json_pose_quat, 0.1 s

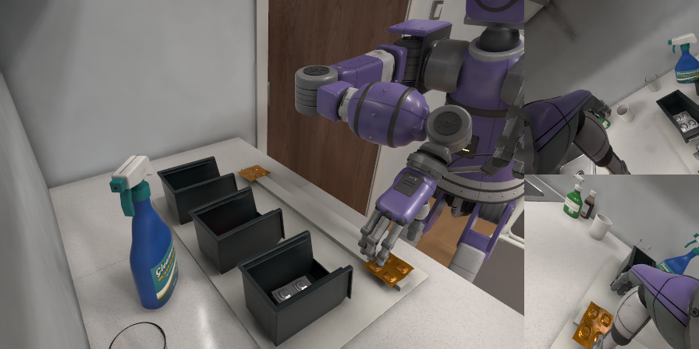R 457 56 85, 0 0 -100, 100 -7 0, 88, tips 15 -5 124, 21 98 125, 4 99 125, -12 99 122. L 543 183 363, 0 0 -100, -100 0 0, 96, tips 15 12 123, 21 -106 124, 4 -106 125, -13 -107 122. Base. Camera 926 232 492, -56 -65 -51, -76 65 0
{"right": {"position": [0.457, 0.056, 0.085], "rotation": [0.002, 0.732, 0.681, 0.000], "gripper": 0.088, "thumb": [0.015, -0.005, 0.124], "index": [0.021, 0.098, 0.125], "middle": [0.004, 0.099, 0.125], "ring": [-0.012, 0.099, 0.122]}, "left": {"position": [0.543, 0.183, 0.363], "rotation": [0.000, 0.707, -0.707, 0.001], "gripper": 0.096, "thumb": [0.015, 0.012, 0.123], "index": [0.021, -0.106, 0.124], "middle": [0.004, -0.106, 0.125], "ring": [-0.013, -0.107, 0.122]}, "base": [0.000, 0.000, 0.000]}

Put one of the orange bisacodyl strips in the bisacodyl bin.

{"right": {"position": [0.451, 0.059, 0.070], "rotation": [0.002, 0.731, 0.682, 0.000], "gripper": 0.089, "index": [0.021, 0.099, 0.125], "ring": [-0.012, 0.099, 0.121]}, "left": {"position": [0.543, 0.183, 0.364]}}
